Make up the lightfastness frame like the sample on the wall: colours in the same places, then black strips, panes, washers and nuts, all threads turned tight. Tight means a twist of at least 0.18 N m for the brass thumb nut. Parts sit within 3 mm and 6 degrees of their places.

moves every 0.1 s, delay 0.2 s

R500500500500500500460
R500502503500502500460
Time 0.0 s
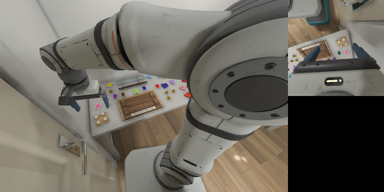C550 R445597317501600500401501485110e523515274

R500505508500505500460
R500511518500511500460
R500517528500517500463
R499523539500523500500
R500528546500528500500
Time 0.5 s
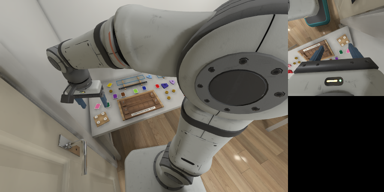C550 R445601324501600499400501501073e519516277

R500531550501530500500
R500532551501531500500
R500532552501531501500
R500532552501531501500
R500532551501532500500
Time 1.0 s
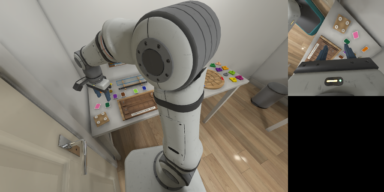C550 R445618350500600499415501553054e506521293

R499532551501532500500
R499531551501530500500
R500530549501529501500
R500528538501523501500
R500525522501514500500
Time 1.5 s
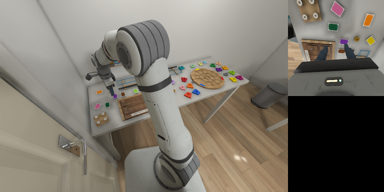C550 R444635377500600500458501591054e495532314

R499520509501507500500
R499515503
R500509501
hold
R500500499
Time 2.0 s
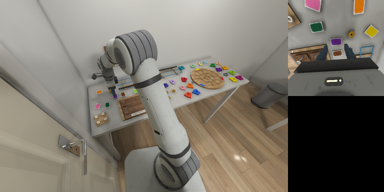C550 R444645383500600500471500596054e492537320

hold
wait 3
R500509500
R499519500
R499523501500501500500
R499521501
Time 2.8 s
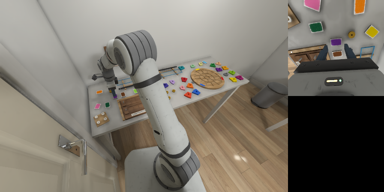C550 R444648383500600500471500596054e491538322

R500515500
R500509500500500500486
hold
hold
R500500499
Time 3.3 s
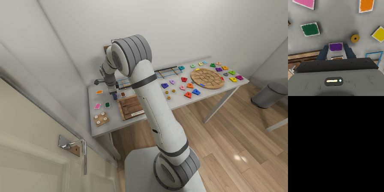C550 R444656384500600500472500596054e489541324

hold
hold
R500500500500500500494
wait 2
R500495500
R501487500
R501475500
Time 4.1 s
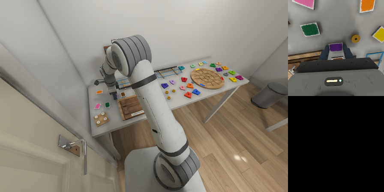C550 R444656383500600500472500596045e489541324

R504466500
R519467498500499500500
R537474496499498500500
R550485495499498500500
R556495494500497500500
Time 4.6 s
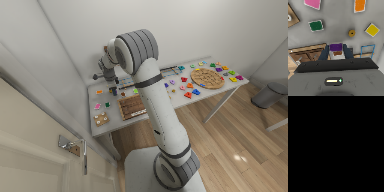C550 R450642383500600500471500596045e497533318

R558500494500497499500
R559500494500497499500
R557500495500497499500
R554501494500497499500
R543506496500498499500
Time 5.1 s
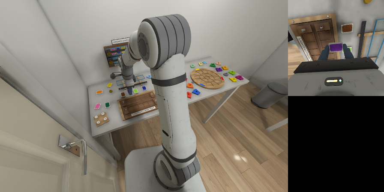C550 R480640380499600500465500594045e512525311

R529512497500498499500
R514514499
R504513500
R500510500
R499507500
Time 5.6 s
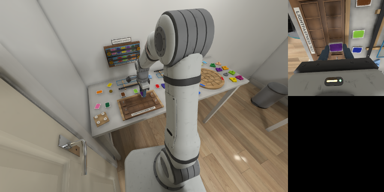C550 R496644378500600500462500593045e517525312

hold
R500501500
hold
hold
hold
hold
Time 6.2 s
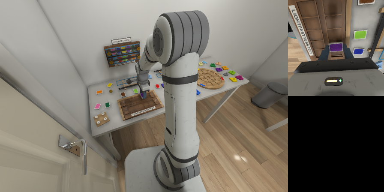C550 R496647378500600500462500593045e517525313

hold
R499503499
R499507499500501500500
R500508499
R500508499500501500500
R500508500
R500508500
hold
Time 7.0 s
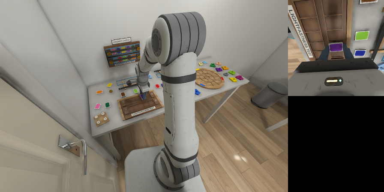C550 R496651378500600500464500593045e516527315

R500501500
hold
hold
hold
R500500500500500501510
hold
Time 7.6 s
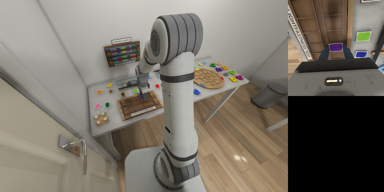C550 R496652378500600500464500593045e515527316

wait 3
R500500500
hold
hold
R500494500
R500487501
R500477504500501500500
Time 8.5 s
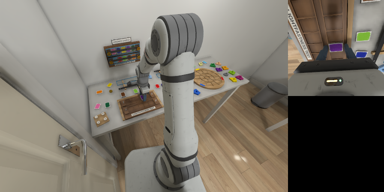C550 R496652378500600500464500593055e516527315

R501470511500502499500
R503476529500503499500
R504489546500505500500
R505498554500506500500
R505501550500506500500
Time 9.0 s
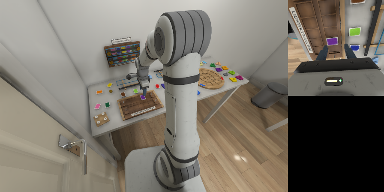C549 R497641387500600500467500594055e517527318

R504508533
R502516517501502500500
R500516506
R500511502
R500506500
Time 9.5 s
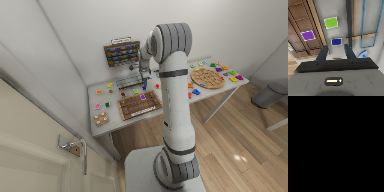C550 R499645405500600500474500597055e516536330

hold
hold
hold
hold
hold
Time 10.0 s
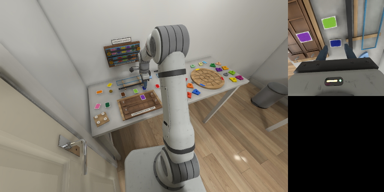C550 R499647405500600500474500597055e516536330

hold
R500515499
R501528499500501500500
R501524499
R501511500500501500486
R500503499
hold
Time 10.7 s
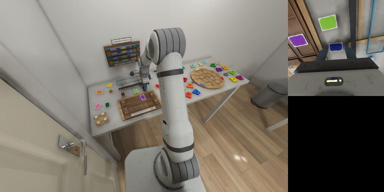C550 R499656405500600500475500597055e515539334

R500500500
hold
hold
R500500500500500500494
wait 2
R500494500
R500487500
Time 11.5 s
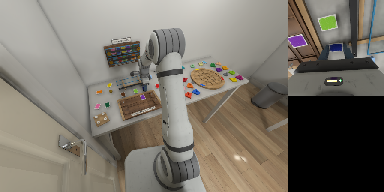C550 R499656405500600500476500597045e515539334

R500475499
R498466496
R490467482500498500500
R480475467500496500500
R473487455499495500500
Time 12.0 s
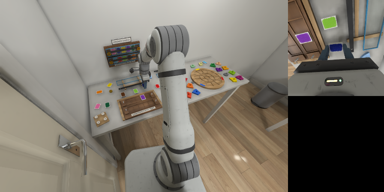C550 R498645404500600500475500597045e516533326

R472496450499495500500
R471500450500495501500
R473501453500495501500
R480509465
R487518479499498500500
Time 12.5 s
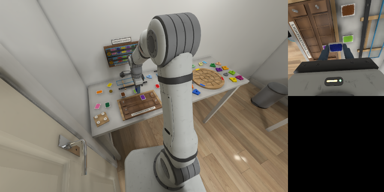C550 R484640379500600501466499594045e512524309

R494519491
R498514497
R500510499
R501508500
hold
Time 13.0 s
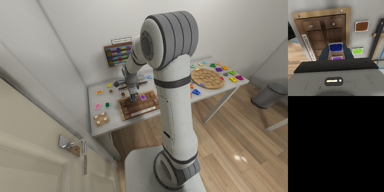C550 R479648371500600500464500593045e509526310

hold
hold
hold
hold
hold
hold
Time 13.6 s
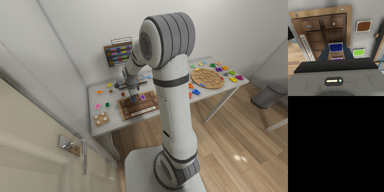C550 R479649371500600500464500593045e509526311

R500503501
R500506501
R500508500
R500508500
R500505500
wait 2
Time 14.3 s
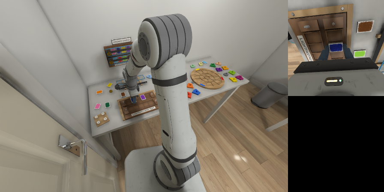C550 R479652371500600500464500593045e508527313

hold
hold
R500501500500500500510
hold
hold
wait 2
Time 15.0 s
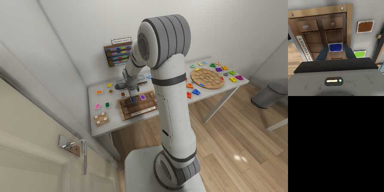C550 R479652371500600500464500593055e508527313

hold
R500495499
R500486500501499500500
R498473501501496500500
R494465503500490500523
R485473508500478500500
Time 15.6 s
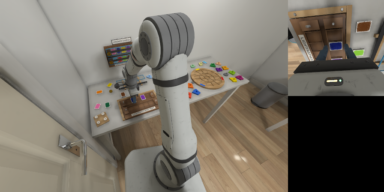C550 R479646371500600500461500592055e510525310

R478487513500468500500
R474497516500463500500
R474499515500461500500
R475500514500461499500
R474500515500461500500
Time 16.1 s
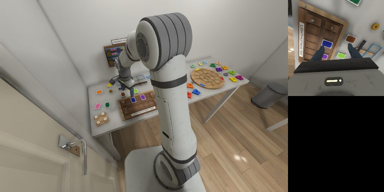C550 R468639378500600500418500557078e506527312

R474500515500461500500
R474500515501462500500
R474500514501462500500
R475500515500461500500
R475500515500461500500
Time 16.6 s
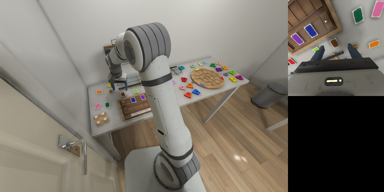C550 R454639386500600500401500488078e498533319

R474500515500461500500
R474500515500462500500
R474500515501462500500
R472500517501461500500
R471500521500463500500
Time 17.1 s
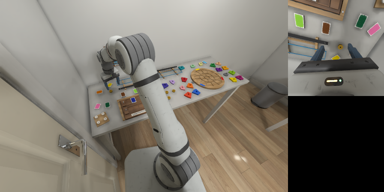C550 R440639394500600500434500425078e490542326

R470500533500474500500
R470502541501486500500
R479512531501494500500
R490521516
R497519506
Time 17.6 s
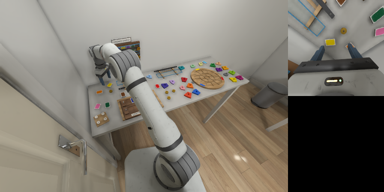C550 R425641410501600500470500405078e479561338

R499513502
R500507500
hold
hold
hold
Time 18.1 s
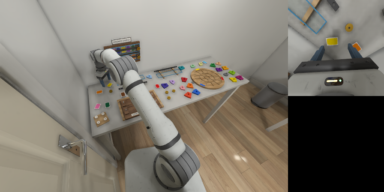C550 R424647412500600500470500405078e478565340

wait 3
R501514501500501500500
R502526503500502500500
R502524503
R501511501
R501503499
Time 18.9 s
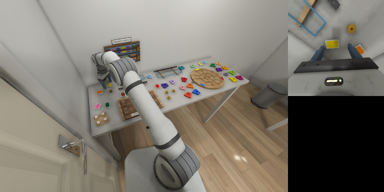C550 R425655413500600500468500405078e477568341

hold
hold
R500499500500500500463
hold
hold
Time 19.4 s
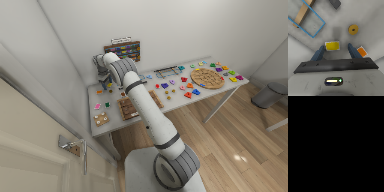C550 R425656413500600500468500405077e477568342

hold
hold
hold
hold
hold
